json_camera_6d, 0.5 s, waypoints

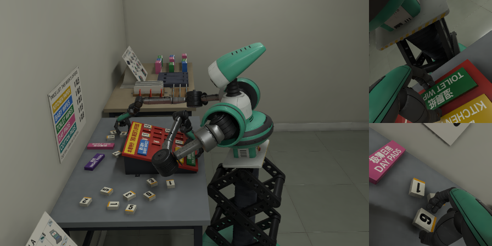R -372 55 2207, 1 92 39, -99 -5 15, 44, tips 15 17 124, 24 77 126, 6 76 125, -10 40 66, -21 39 59. L 36 165 1884, -24 89 40, -97 -21 -11, 45, tips 15 -16 124, 24 -76 126, 6 -76 126, -10 -43 56, -22 -42 51. Base. Camera 967, -2 -91 -41
{"right": {"position": [-0.372, 0.055, 2.207], "rotation": [-0.157, 0.392, -0.907, -0.987, -0.049, 0.150], "gripper": 0.044, "thumb": [0.015, 0.017, 0.124], "index": [0.024, 0.077, 0.126], "middle": [0.006, 0.076, 0.125], "ring": [-0.010, 0.040, 0.066], "little": [-0.021, 0.039, 0.059]}, "left": {"position": [0.036, 0.165, 1.884], "rotation": [0.011, 0.410, -0.912, -0.971, -0.212, -0.107], "gripper": 0.045, "thumb": [0.015, -0.016, 0.124], "index": [0.024, -0.076, 0.126], "middle": [0.006, -0.076, 0.126], "ring": [-0.010, -0.043, 0.056], "little": [-0.022, -0.042, 0.051]}, "base": [0.000, 0.000, 0.000]}

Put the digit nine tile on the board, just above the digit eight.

{"right": {"position": [-0.372, 0.060, 2.210], "rotation": [-0.158, 0.393, -0.906, -0.987, -0.052, 0.150], "gripper": 0.030, "thumb": [0.015, 0.023, 0.124], "index": [0.024, 0.068, 0.126], "middle": [0.006, 0.068, 0.125], "ring": [-0.010, 0.040, 0.066], "little": [-0.021, 0.039, 0.058]}, "left": {"position": [0.039, 0.150, 1.877], "rotation": [0.011, 0.410, -0.912, -0.971, -0.213, -0.107], "gripper": 0.051, "thumb": [0.015, -0.014, 0.124], "index": [0.024, -0.079, 0.126], "middle": [0.006, -0.080, 0.126], "ring": [-0.010, -0.041, 0.061], "little": [-0.021, -0.040, 0.055]}, "base": [0.000, 0.000, 0.000]}
